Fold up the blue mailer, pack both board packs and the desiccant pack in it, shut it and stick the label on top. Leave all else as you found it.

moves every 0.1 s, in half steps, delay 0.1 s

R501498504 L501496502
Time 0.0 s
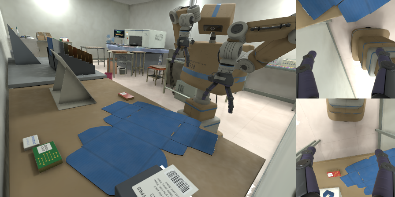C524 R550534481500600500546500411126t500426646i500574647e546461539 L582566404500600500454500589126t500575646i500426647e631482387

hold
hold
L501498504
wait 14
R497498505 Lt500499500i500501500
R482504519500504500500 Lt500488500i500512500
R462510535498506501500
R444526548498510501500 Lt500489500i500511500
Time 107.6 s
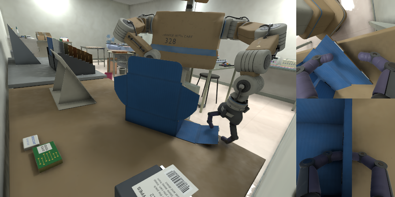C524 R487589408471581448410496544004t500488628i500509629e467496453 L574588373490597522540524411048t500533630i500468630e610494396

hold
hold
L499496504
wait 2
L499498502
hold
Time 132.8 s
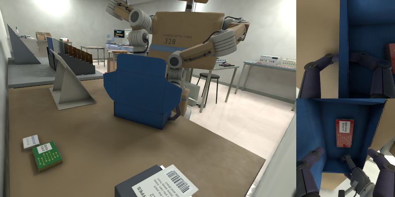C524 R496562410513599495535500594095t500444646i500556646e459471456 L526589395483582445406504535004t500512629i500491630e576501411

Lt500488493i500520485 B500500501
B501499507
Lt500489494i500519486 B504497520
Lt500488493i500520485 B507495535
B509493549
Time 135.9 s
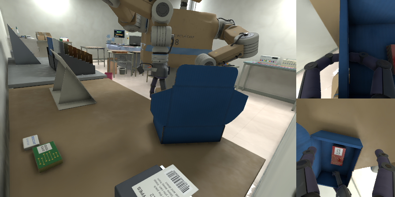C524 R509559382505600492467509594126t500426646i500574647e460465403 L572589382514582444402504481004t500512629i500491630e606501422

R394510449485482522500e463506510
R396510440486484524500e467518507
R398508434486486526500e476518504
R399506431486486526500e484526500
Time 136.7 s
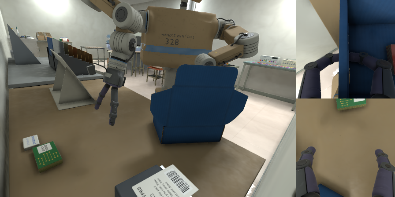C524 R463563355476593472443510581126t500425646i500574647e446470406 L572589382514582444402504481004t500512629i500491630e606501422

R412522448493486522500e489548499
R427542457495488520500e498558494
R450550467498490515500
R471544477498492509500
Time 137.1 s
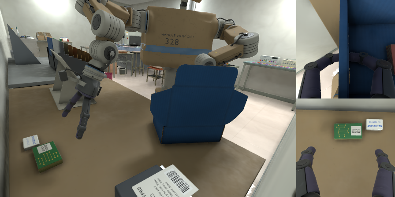C524 R443568343464587466434502575126t500425646i500574647e444479406 L572589382514582444402504481004t500512629i500491630e607501422

R489524488497496505500
hold
R505498503
hold
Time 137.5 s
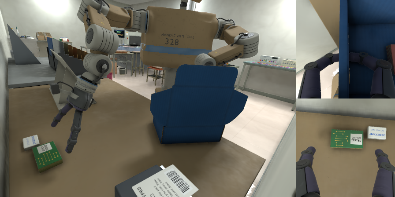C524 R438574339461585464431499573126t500425646i500574647e446484405 L572589382514582444402504481004t500512629i500491630e607501422

hold
hold
R504496501
hold
R505496503
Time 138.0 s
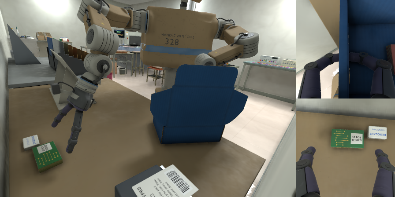C524 R439574339461585464431500573126t500425646i500574647e446484405 L572589382514582444402504481004t500512629i500491630e607501422

hold
hold
hold
R491512496t500506500i500495500
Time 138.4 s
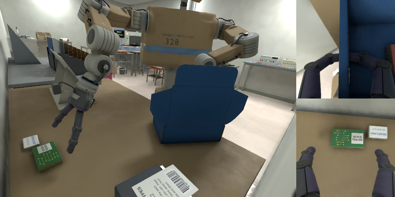C524 R439574339461585464431500573126t500425646i500574647e446484405 L572589382514582444402504481004t500512629i500491630e607501422

R479532491e510538497
R474542486t500505500e512552499
R474544486t500504500i500496499e520552497 Lt500489494i500518487
R482536488i500496500e529540492 Li500519486
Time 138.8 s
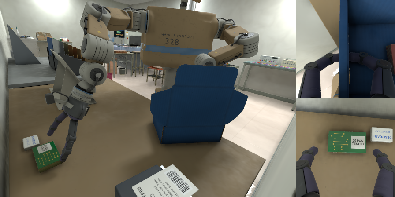C524 R435582336461585464432500573121t500431646i500569647e447490405 L572589382514582444402504481004t500512629i500491630e606501422

R489524490498500501500t500503500i500496500e528530495 Lt500488493i500520485
R495510497t500503500i500495500
hold
R501496504t500503500i500496500
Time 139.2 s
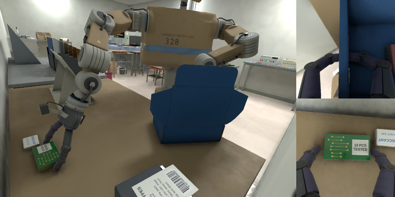C524 R432587334461585464432500573111t500436646i500563647e451496404 L572589382514582444402504481004t500512629i500491630e607501422

Rt500503500i500496500
Rt500503500i500496500
Rt500503500i500501500
Rt500503500i500502500
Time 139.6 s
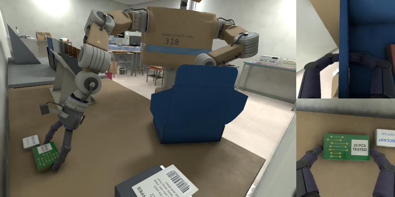C524 R432587334461585464432500573103t500439646i500559647e451496404 L572589382514582444402504481004t500512629i500491630e607501422

Rt500503500
Rt500503500
Rt500503500
hold
Rt500502500
Ri500494501
Rt500507501i500485502
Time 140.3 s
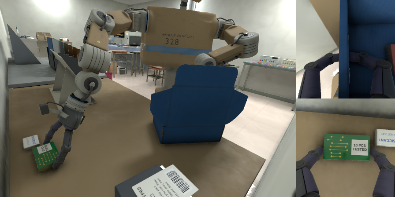C524 R432587334461585464432500573100t500444646i500561647e451496404 L572589382514582444402504481004t500512629i500491630e607501422

Rt500513501i500476501
Rt500515500i500475500
Rt500516500
Rt500517500
R500496506i500476500
hold
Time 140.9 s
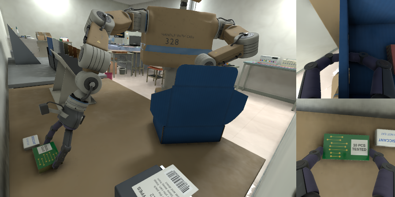C524 R432587334461585464432500573094t500445646i500556647e451496404 L572589382514582444402504481004t500512629i500491630e607501422

R501492504
R505488503
R505480503
R505472505
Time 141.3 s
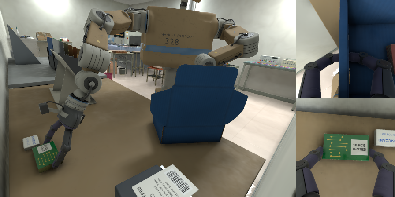C524 R432587334461585464432500573094t500445647i500556647e451495404 L572589382514582444402504481004t500512629i500491630e607501422

R506462507
R506450509
R521438515502494499500
R547436529506482500500
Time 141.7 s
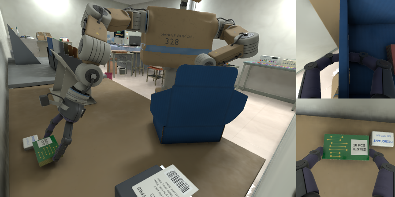C524 R433580335461585464432500573094t500445647i500556647e448490405 L572589382514582444402504481004t500512629i500491630e607501422

R573444543508474500500
R592454552507468496500
R602462558507466494500
R607470561506464492500
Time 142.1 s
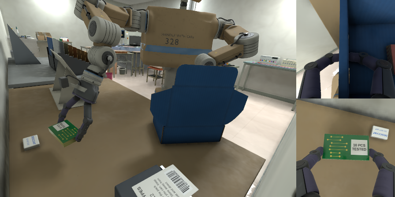C524 R447569343469587461420498560094t500445647i500556647e441480407 L572589382514582444402504481004t500512629i500491630e607501422

R607474561504462491500 Lt500489494i500518487
R610476564501460489500 Lt500489493i500519486
R607476563499460490500 Lt500488493i500520485
R612476564499458490500e511486495
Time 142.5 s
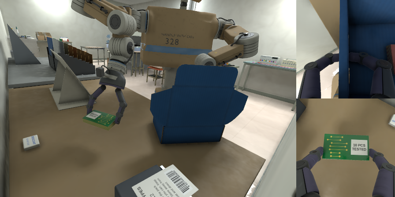C524 R469563355485589456407502536094t500445647i500556647e438475409 L572589382514582444402504481004t500512629i500491630e607501422

R610476558498458492500e522482490
R614474555497456497500
R613474547498456499500
R615478538496456501500
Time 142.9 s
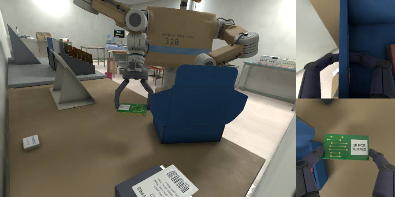C524 R492559368504588453400507506094t500445647i500556647e443472407 L572589382514582444402504481004t500512629i500491630e607501422

R618482533494456502500
R622486530495458503500
R619490527495460503500
R606500524493464504500e577500486
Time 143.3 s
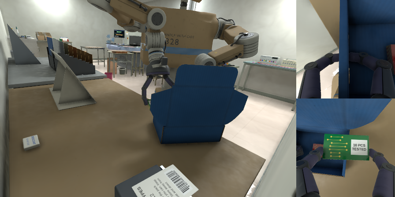C524 R517555375517587453404505474094t500445647i500556647e458470402 L572589382514582444402504481004t500512629i500491630e606501422

R586512519493470504500e565514489
R555524514495478503500e544522493
R532524510496486501500e521526494
R514510505e505518497
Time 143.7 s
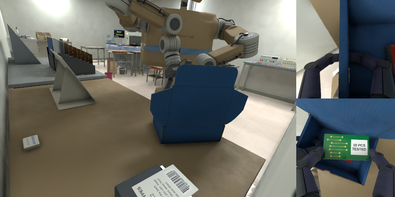C524 R535558379524585454411500453094t500445647i500556647e473472400 L572589382514582444402504481004t500512629i500491630e606501422

R503500503e499508498
Re496498501
Lt500489494i500518487
Lt500488493i500520486
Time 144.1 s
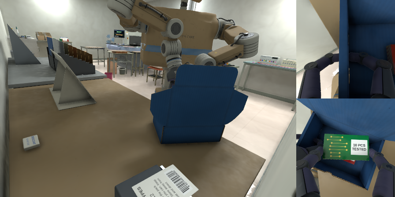C524 R537560380526585454413500451094t500445647i500556647e474474400 L572589382514582444402504481004t500512629i500491630e606501422

R499508504 Li500520485
R500528506
R498548507
R498564507
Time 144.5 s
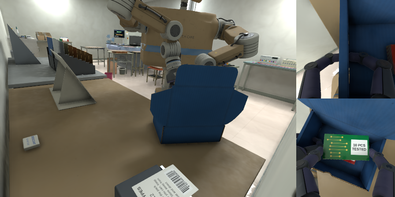C524 R537563380526585454413500451094t500445647i500556647e474476400 L572589382514582444402504481004t500512629i500491630e606501422

R497566505
R499560504
R499548504
R501534504
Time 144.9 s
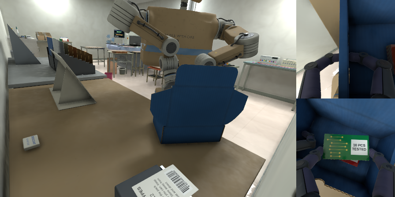C524 R536577380526585454413500451094t500445647i500556647e474487399 L572589382514582444402504481004t500512629i500491630e606501422

R501518502
hold
hold
Lt500489493i500518487
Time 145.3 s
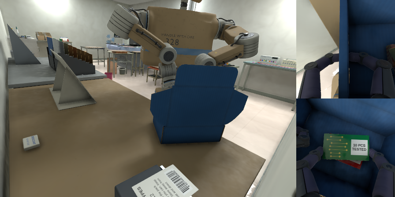C524 R536582380526585454413500451094t500445647i500556647e474491400 L572589382514582444402504481004t500512629i500491630e606501422

Lt500488492i500520485
R501500502t500509501i500488501
Rt500501500i500500501
R500500500t500498500i500502500
Rt500496500i500504500
R501494502t500490500i500508500
R501482502t500490499i500507499
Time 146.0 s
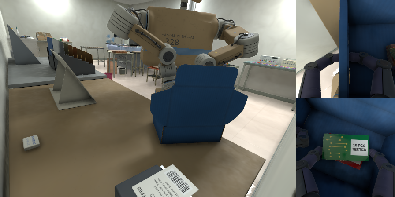C524 R536583380526585454413500451101t500442647i500560648e474491400 L572589382514582444402504481004t500512629i500491630e606501422

R501464502t500494499i500504499
R501446502t500499500
R503428503
R503410503
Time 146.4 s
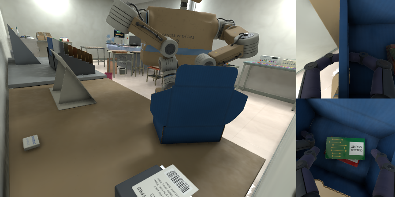C524 R536574380526585454413500451114t500434646i500565647e473487399 L572589382514582444402504481004t500512629i500491630e606501422

R483414498502506499500 Lt500489493i500518487
R450434490506516498500 Lt500490495i500516489
R417460484510526497500 Lt500489493i500518487
R396476480512532497500e414480518 Lt500488493i500520486
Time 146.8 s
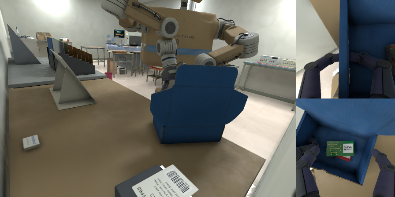C524 R531560379524585454410502456114t500435646i500565647e468475400 L572589382514582444402504481004t500512629i500491630e606501422

R384486476512534497500e404484527
R382492477512534497500
R385498478512534499500 Lt500489493i500518487
R382498475511536501500 Lt500488492i500520485
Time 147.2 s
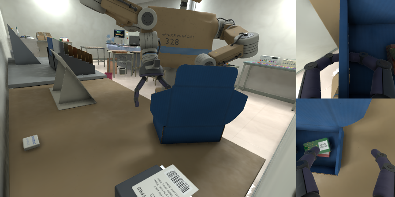C524 R505557373515589457402508482114t500435646i500565647e448471405 L572589382514582444402504481004t500512629i500491630e606501422

R382500475511538503500
R384500476509538504500
R384500476508538506500
R387502478506538507500e473498522
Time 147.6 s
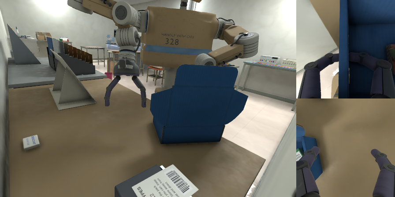C524 R479558367503592462401507509114t500435646i500565647e433472413 L572589382514582444402504481004t500512629i500491630e607501422

R383504479504540507500
R383506481504538507500
R381512481502540508500
R383516479500540508500
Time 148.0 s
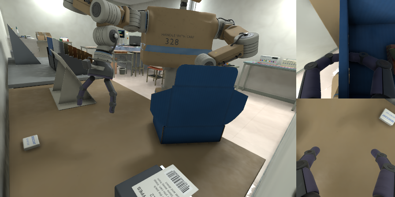C524 R454560361488594467407502537114t500435646i500565647e427473418 L572589382514582444402504481004t500512629i500491630e607501422

R386518476498538507500
R390522475498538507500
R394528476495536505500
R407532477493532506500
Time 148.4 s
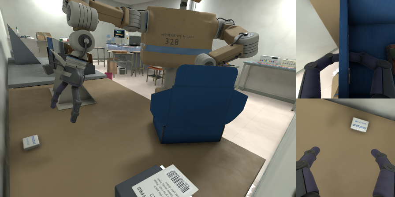C524 R429565355476593472421498562114t500435646i500565647e424476419 L572589382514582444402504481004t500512629i500491630e607501422

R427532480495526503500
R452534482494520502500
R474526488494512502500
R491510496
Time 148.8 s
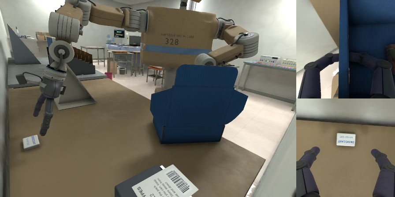C524 R414573351470592474434500575114t500435646i500565647e427482417 L572589382514582444402504481004t500512629i500491630e607501422

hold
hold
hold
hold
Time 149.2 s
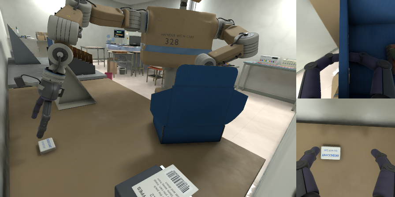C524 R413574350469591473434500575114t500435646i500565647e427483417 L572589382514582444402504481004t500512629i500491630e607501422

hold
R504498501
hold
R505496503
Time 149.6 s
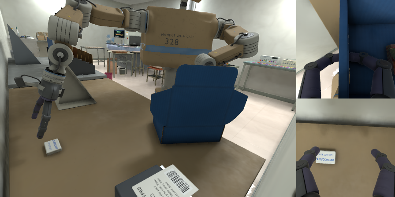C524 R414574350469591473434500575114t500435646i500565647e427483417 L572589382514582444402504481004t500512629i500491630e607501422

hold
hold
R526498497t500505500i500495500
R551502491500502500500
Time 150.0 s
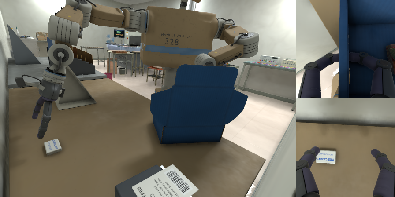C524 R414574350469591473434500575114t500435646i500565647e427483416 L572589382514582444402504481004t500512629i500491630e607501422

R570510484i500495500e548508463
R573524479500502500500t500502500i500495500e559518458
R550540479500502500500i500495500e559530464
R522550482t500502500i500495500e552546470
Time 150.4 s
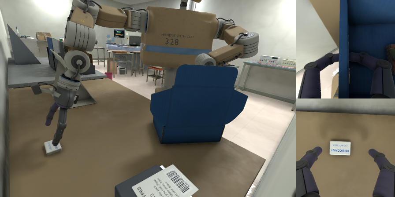C524 R428578346469591473435500576102t500440646i500558647e436485410 L572589382514582444402504481004t500512629i500491630e607501422

R501544487t500503500i500495500e535544485
R490532494t500503500i500495500e526530489
R491514498t500503500i500495500e516518492
R498500501t500503500i500495500
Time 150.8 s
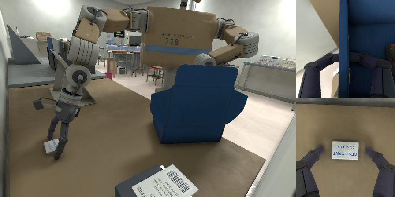C524 R428587343469591474436500577094t500443646i500553646e443492407 L572589382514582444402504481004t500512629i500491630e607501422

Rt500504500i500494500
Rt500504500
Rt500504500i500494501
Rt500504500i500494501
Rt500504500
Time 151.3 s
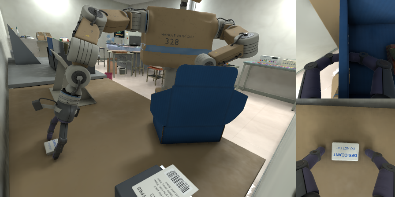C524 R428587343469591474436500577087t500447646i500550646e444493407 L572589382514582444402504481004t500512629i500491630e607501422

Rt500503500
Rt500503500i500495500
Rt500503500
Rt500498500i500495500
Ri500494500
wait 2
